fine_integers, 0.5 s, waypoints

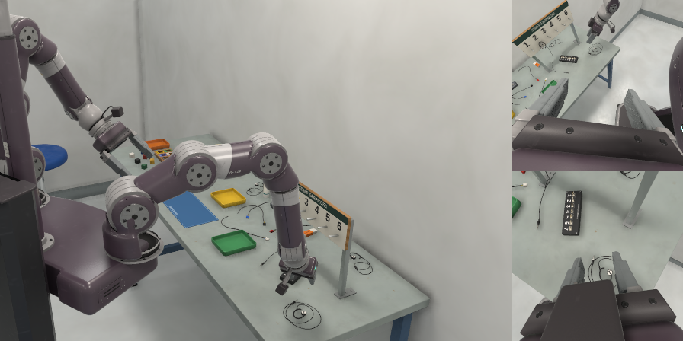R 488 -419 118, 60 11 -79, 16 -99 -1, 49. L 322 31 416, 20 -73 -65, -97 -4 -25, 94. Base. Camera -694 -931 1024, 79 45 -41, 51 -86 3
48797,-41929,11837,-29071,-2350,-9938,4949,32208,3135,41640,17383,-18609,10359,9400,0,0,0

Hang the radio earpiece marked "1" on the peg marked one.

47425,-43093,5492,-30615,-1855,-5299,4949,32256,3139,41614,17377,-18607,10369,9400,6,9,-2
